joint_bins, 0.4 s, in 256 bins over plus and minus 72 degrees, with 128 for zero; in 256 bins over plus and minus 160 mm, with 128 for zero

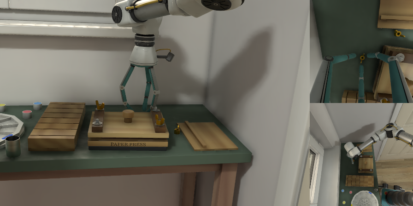R joints 54 50 -75 92 66 -77 -123, 570 -320 31, 0 1 -100, -97 26 0, 42, tips 0 -27 200, 24 14 200, -24 14 200. Torso joints 443. Base. Camera -451 -381 380, 95 2 -30, 4 -100 5

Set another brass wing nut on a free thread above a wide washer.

128 129 126 129 128 129 112 61 128 128 128 128 128 128 128 128 128 128 128 128 128
